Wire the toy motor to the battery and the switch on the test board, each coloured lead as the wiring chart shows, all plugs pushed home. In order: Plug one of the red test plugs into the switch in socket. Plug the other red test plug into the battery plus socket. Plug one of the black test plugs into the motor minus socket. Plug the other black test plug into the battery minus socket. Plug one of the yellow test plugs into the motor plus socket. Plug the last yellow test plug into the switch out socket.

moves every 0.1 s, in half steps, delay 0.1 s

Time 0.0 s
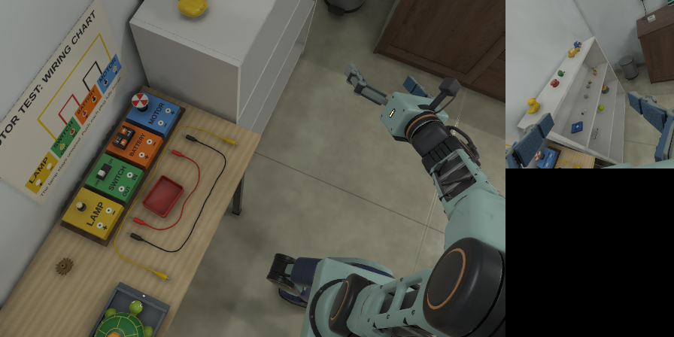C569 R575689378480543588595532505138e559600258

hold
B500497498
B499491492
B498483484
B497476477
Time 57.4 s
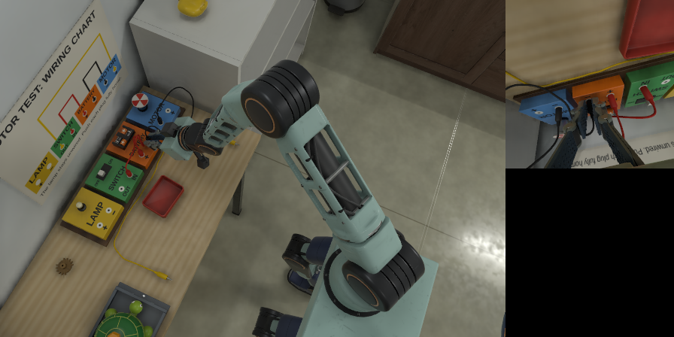C569 R444771373437572529460501408012e517640332

hold
R500500500
R500498500
R503492499
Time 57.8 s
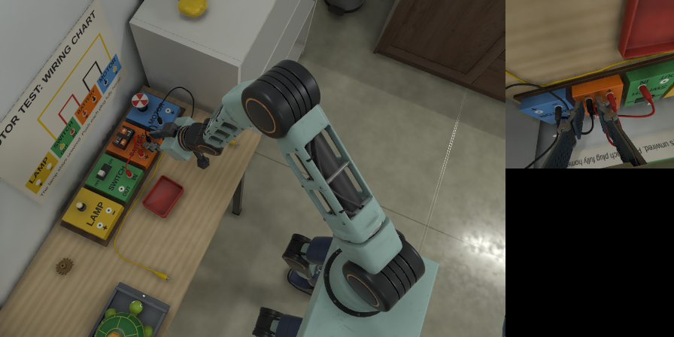C569 R444771373437572529460501408025e517640332

R508484497
R513472496499500497500
R520462492497500494500
R526452493494500486500
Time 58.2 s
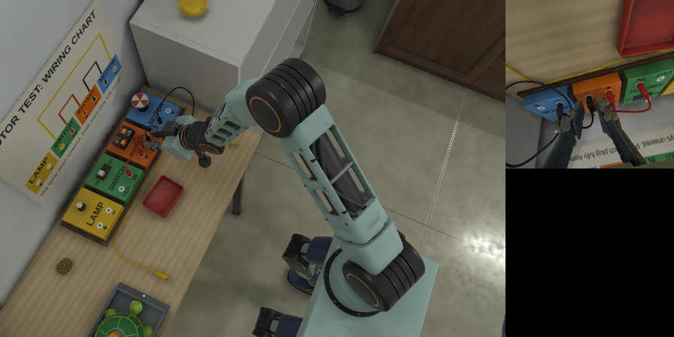C569 R446766372438573528460501408025e521634330

R534452495491498475500
R541456503487498464500
R548464512483498455500
R555472515481496450500
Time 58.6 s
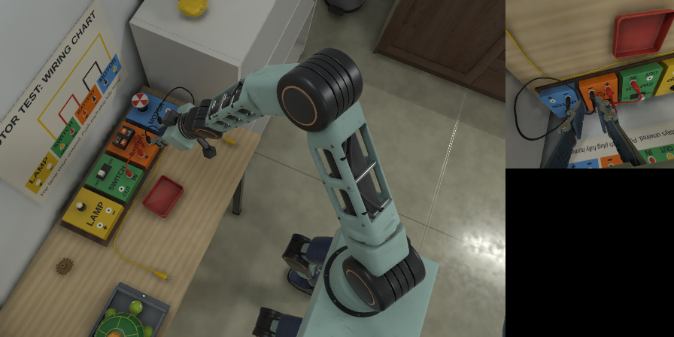C569 R454756372455586522461503408025e536627333

R561482516480496447500
R562492514479496446500
R564500515477496445500e474552536
R566510516479496446500e459562535
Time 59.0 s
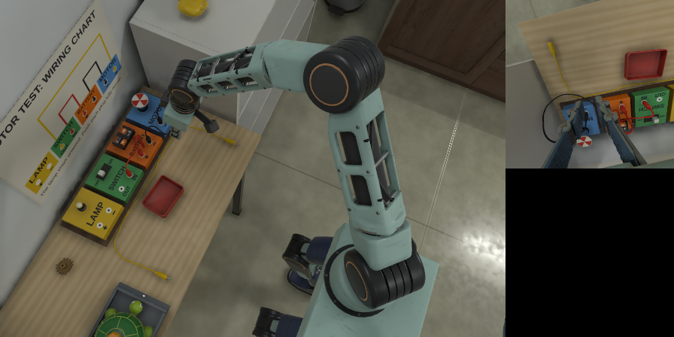C569 R467753375491599507465504406025e537634340

R568520517479496444500
R564528515479496444500
R558538514479496444500
R550546512482496448500
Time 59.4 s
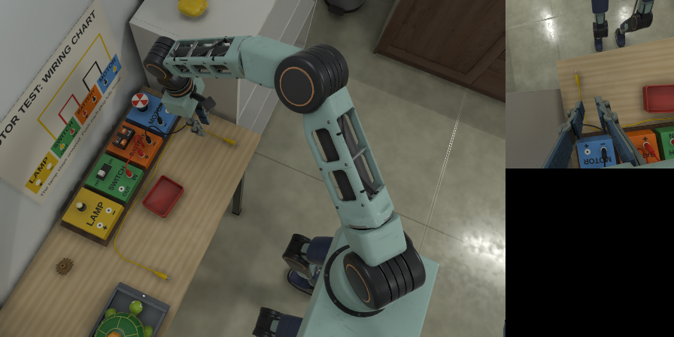C569 R481757379530595492470502405025e524652346

R541550508485496451500
R531550505486496461500
R520542501492498473500
R513530500497498485500
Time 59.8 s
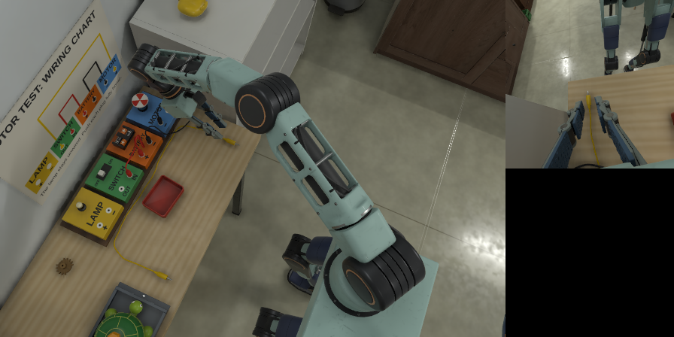C569 R489767381558579482472499404025e512676346

R507518499499498493500
R503508499
hold
hold
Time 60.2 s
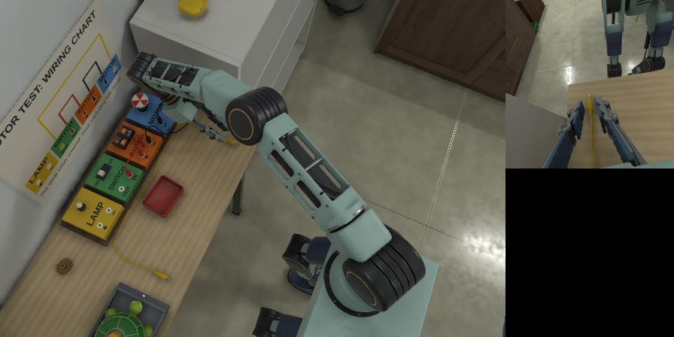C569 R490770381562576482473500404025e511679346

R502506501500502500500
R506512501500504500500
R512522502500506500500
R517528502502508501500
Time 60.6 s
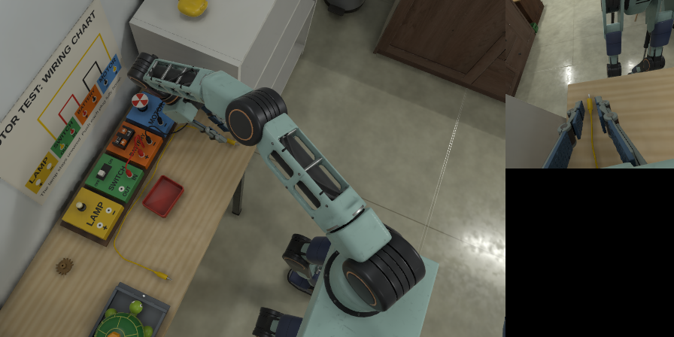C569 R491772381562576481471500404025e511681347

R515532501502508501500
R512530499
R507526499500502500500
R504520500
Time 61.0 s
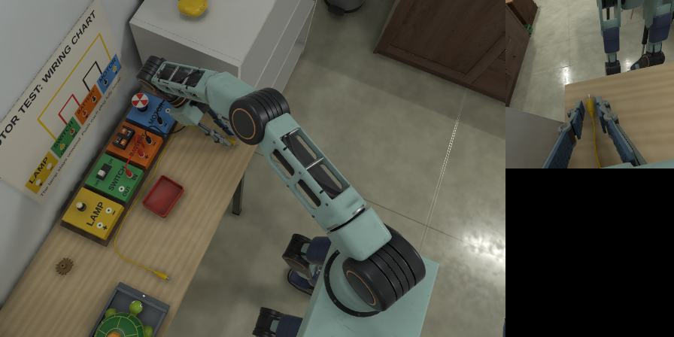C569 R494779381561576479467500406025e512684348

R502512501
R500506500
hold
R500502500500500500475
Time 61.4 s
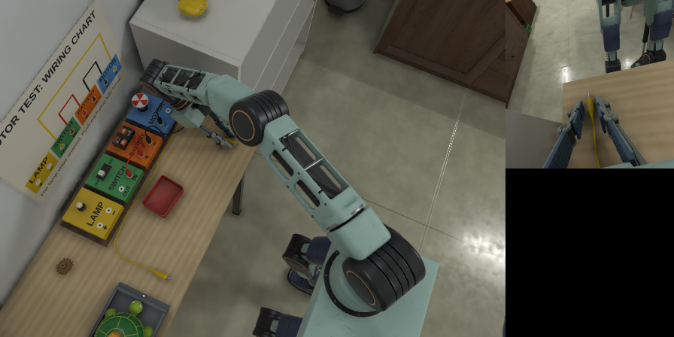C569 R495781381561576479467500406025e512685348

hold
hold
hold
hold
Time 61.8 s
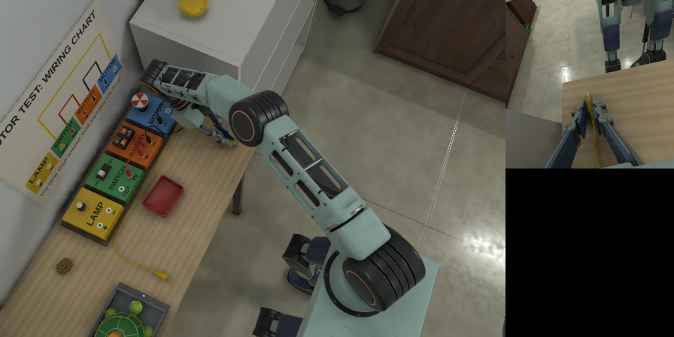C569 R494781381561576479467500406012e512685348

hold
R500498500
R500492500
R500484500
R500470500
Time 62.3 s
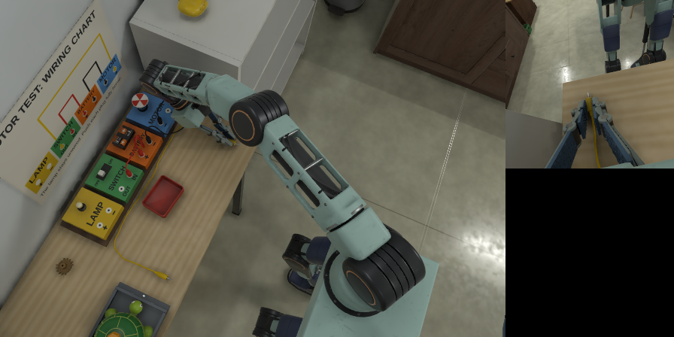C569 R495780381561576479467500406012e512684348

R500462500
R501466498
R500478500e507488504
R500490500
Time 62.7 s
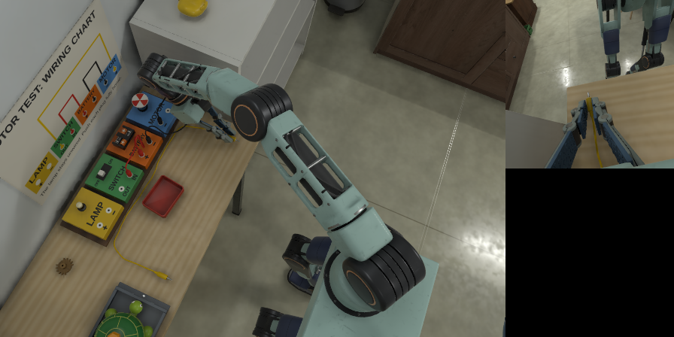C569 R495773381561577479467500406012e514678348

hold
R500498500
hold
hold
R499492502501500503500
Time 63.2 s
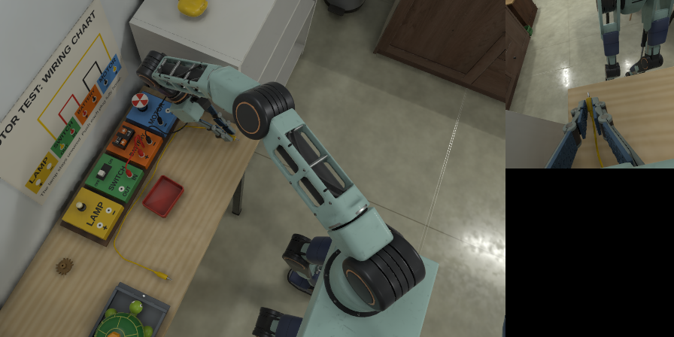C569 R495772381561576479467500406012e514678348

R496484503504500509500
R492476507508500520500
R486470510512500529500
R478466516515502540500
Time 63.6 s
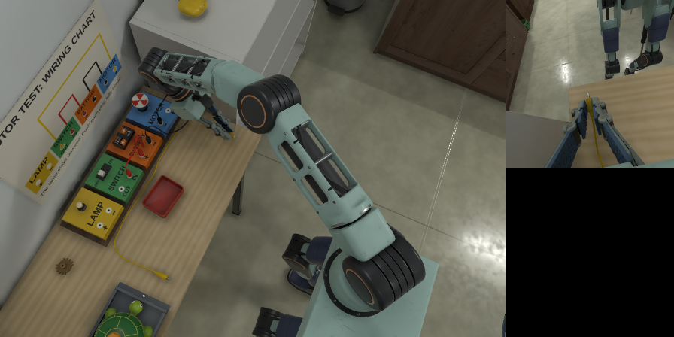C569 R493768382553583482467501406012e520665349

R470466518518502548500
R464468522521500551500
R458474523522500552500e579420492
R451480524521500554500
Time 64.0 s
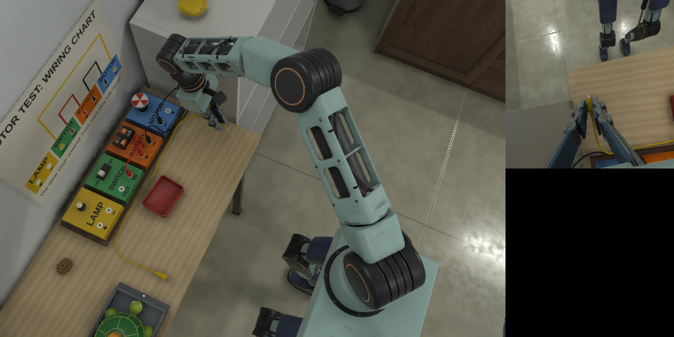C569 R486761386521598496466504406012e536644347

R448486527521500554500
R443492527521500554500
R443498527521500554500
R443502527521500554500
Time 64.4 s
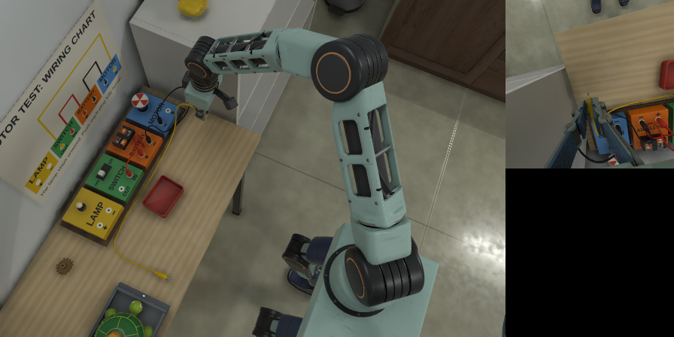C569 R475759391482598512463505407012e547636346

R442506524521500554500
R441514521522500552500
R446518517522500550500
R453520512516500542500
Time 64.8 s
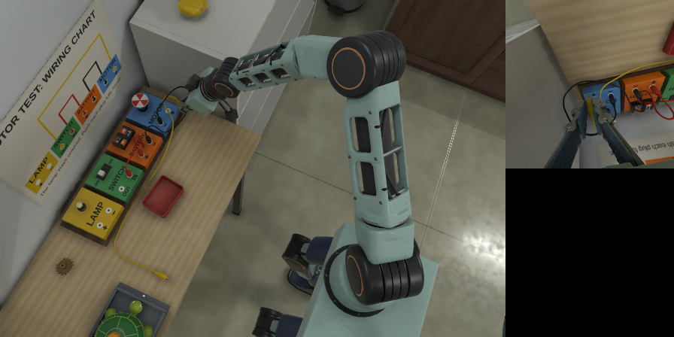C569 R463760396447580527461505408012e547638347

R463520510513500532500
R476518508510500519500
R485514503506500510500
R493508501
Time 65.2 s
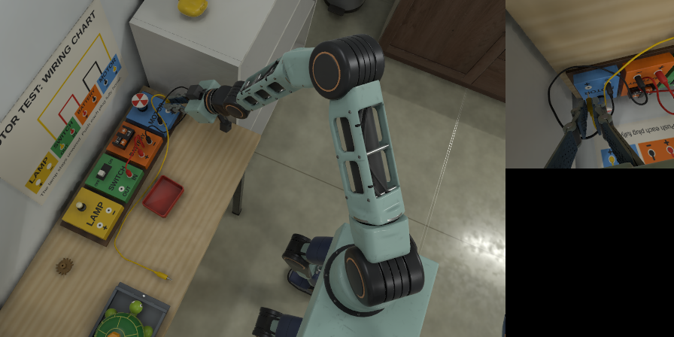C569 R456764398432565533460505408012e543644350

hold
hold
hold
R500502500
R500506500497500501500
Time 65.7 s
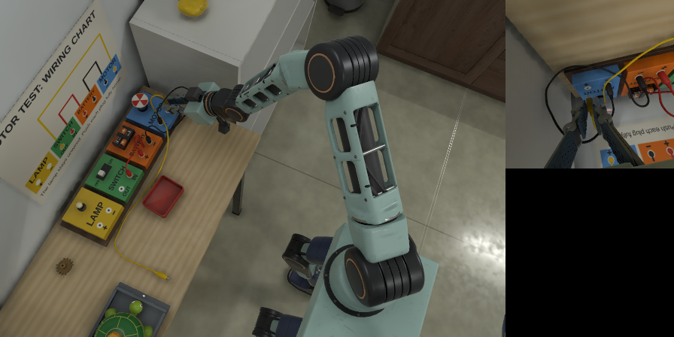C569 R455764398431564534460505408012e543645350

R500508500495500502500
R500510500
R500510500497500501500
R498510499
